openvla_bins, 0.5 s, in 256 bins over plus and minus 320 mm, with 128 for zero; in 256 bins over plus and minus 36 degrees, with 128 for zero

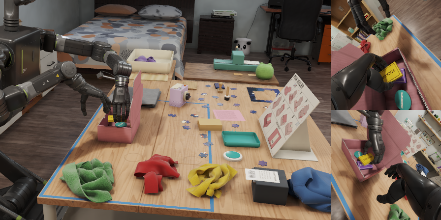R -290 5 1636, 2 92 39, 91 -18 36, 69, tips 15 4 124, 21 89 126, 4 89 125, -13 89 121, -28 91 109. L -218 32 1798, -4 93 37, -3 -37 93, 46, tips 14 -14 124, 21 -75 126, 4 -75 125, -13 -75 122, -28 -70 109. Base. Camera 1523, 4 -93 -37

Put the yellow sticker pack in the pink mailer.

128 128 128 128 128 128 186 128 128 128 128 128 128 128 128 128 128 128 128 128 128 128 129 145 134 128 128 128 84 128 128 128 128 128 128 128 128 128 128 128 128 128 128 128 128 128 128
